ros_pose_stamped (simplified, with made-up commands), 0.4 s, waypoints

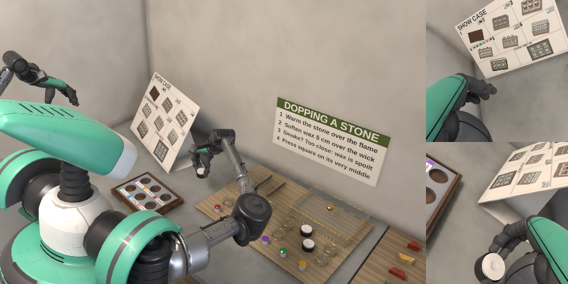R 577 44 105, -1 0 -100, 37 93 0, 33, tips 15 23 125, 24 71 125, 6 71 125, -10 43 56, -22 42 51. L 332 463 325, 0 0 -100, -100 0 0, 96, tips 15 12 123, 21 -106 124, 4 -106 125, -13 -107 122, -28 -104 102. Base. Camera -309 -637 932, 69 49 -53, 59 -81 1
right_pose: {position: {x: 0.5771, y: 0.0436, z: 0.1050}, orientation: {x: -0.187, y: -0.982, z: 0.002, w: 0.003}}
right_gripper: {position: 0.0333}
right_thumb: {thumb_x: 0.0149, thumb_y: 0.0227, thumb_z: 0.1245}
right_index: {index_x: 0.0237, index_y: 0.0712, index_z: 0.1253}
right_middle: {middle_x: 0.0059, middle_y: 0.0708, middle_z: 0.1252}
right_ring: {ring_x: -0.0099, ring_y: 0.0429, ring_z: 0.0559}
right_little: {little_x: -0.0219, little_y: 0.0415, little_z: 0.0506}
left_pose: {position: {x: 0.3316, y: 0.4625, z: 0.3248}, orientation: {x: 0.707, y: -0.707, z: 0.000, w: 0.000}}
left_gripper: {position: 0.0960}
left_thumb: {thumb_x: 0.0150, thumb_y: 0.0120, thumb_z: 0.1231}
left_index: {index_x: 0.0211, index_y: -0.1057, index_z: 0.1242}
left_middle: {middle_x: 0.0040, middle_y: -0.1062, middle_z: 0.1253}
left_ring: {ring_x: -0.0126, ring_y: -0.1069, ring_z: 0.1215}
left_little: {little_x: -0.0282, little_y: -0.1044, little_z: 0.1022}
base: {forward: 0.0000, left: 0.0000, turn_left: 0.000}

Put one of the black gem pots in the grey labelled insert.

right_pose: {position: {x: 0.5231, y: 0.1129, z: 0.1051}, orientation: {x: -0.042, y: -0.999, z: 0.001, w: 0.005}}
right_gripper: {position: 0.0183}
right_thumb: {thumb_x: 0.0166, thumb_y: 0.0372, thumb_z: 0.1210}
right_index: {index_x: 0.0227, index_y: 0.0631, index_z: 0.1235}
right_middle: {middle_x: 0.0055, middle_y: 0.0646, middle_z: 0.1236}
right_ring: {ring_x: -0.0100, ring_y: 0.0432, ring_z: 0.0557}
right_little: {little_x: -0.0217, little_y: 0.0415, little_z: 0.0504}
left_pose: {position: {x: 0.3314, y: 0.4626, z: 0.3247}, orientation: {x: 0.707, y: -0.707, z: 0.001, w: 0.000}}
base: {forward: 0.0000, left: -0.0001, turn_left: 0.000}
